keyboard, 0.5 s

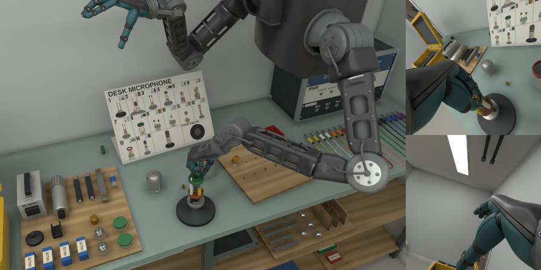R -251 380 926, -57 57 -59, -59 -79 -19, 96, tips 15 -12 123, 21 106 124, 4 106 125, -13 107 122. L 9 824 851, 0 100 1, 98 0 -21, 3, tips 14 -37 124, 24 -55 124, 6 -54 125, -10 -43 56. Base. Camera 1009, 1 62 78, 100 -2 0

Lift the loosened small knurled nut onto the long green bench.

L> q55 x3
